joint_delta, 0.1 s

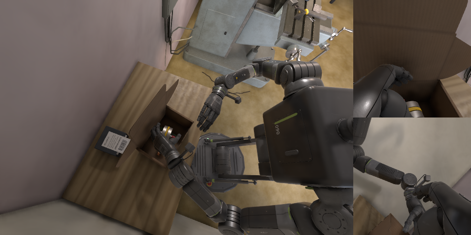R joints -14 44 -8 135 -78 30 108, 319 -91 204, 50 63 -59, 12 63 77, 96, tips 15 -12 123, 21 106 124, 4 106 125, -13 107 122, -28 104 102. L joints 33 15 -33 99 56 -61 32, 469 -59 166, -21 -70 -68, -92 37 -9, 90, tips 15 6 124, 21 -99 125, 4 -99 125, -12 -101 121, -27 -99 105. Torso joints 337. Base. Camera 493 125 869, -8 -33 -94, -99 -4 10

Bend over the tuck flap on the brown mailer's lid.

R462425567465660579355500t500500500i500500500m500500500r500500500l500500500 L437514515575421571512499t500500500i500499500m500500500r500500500l500500500
